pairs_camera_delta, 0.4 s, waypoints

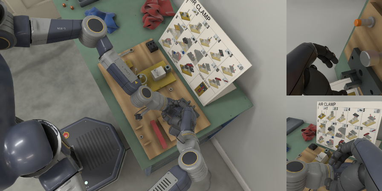R 88 50 815, -55 -24 80, 67 -69 26, 26, tips 15 26 124, 24 67 125, 7 67 125, -10 40 66, -21 39 60. L 177 57 1003, 57 -19 80, -64 -71 29, 56, tips 15 -11 124, 24 -82 125, 7 -82 125, -10 -40 66, -22 -39 59. Base. Camera 1049, -2 -37 -93

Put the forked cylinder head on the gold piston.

R: position x=+0 y=+0 z=+0 grip=+1 thumb thumb_x=+0 thumb_y=-1 thumb_z=+0 index index_x=+1 index_y=+0 index_z=+0 middle middle_x=+0 middle_y=+1 middle_z=+0 ring ring_x=+0 ring_y=+0 ring_z=+0 little little_x=+0 little_y=+0 little_z=+0 | L: position x=+30 y=-9 z=+42 rotation rx=+0.1 ry=+0.4 rz=-0.2 grip=+1 index index_x=+0 index_y=+0 index_z=+0 ring ring_x=+0 ring_y=+0 ring_z=+0 little little_x=+0 little_y=+0 little_z=+0 | base forward=+0 left=+0 turn_left=+0.0
